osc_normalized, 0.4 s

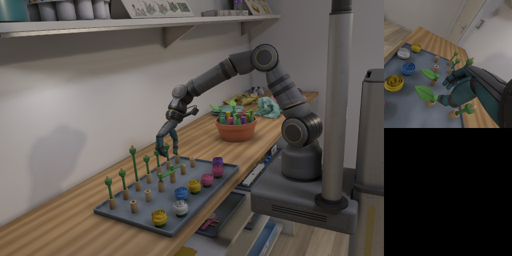R 459 202 119, -21 10 -97, 44 90 0, 23, tips 12 22 105, 20 57 105, 5 57 105. Base. Camera -167 1029 524, 51 -81 -30, -85 -51 -8

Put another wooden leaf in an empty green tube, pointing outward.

[-0.004, 0.008, -0.050, 0.000, 0.000, 0.000, 0.44, 0.000, 0.000, 0.000, 0.000, 0.000, 0.000, 0.000, 0.000, 0.000, 0.000, 0.000, 0.000]
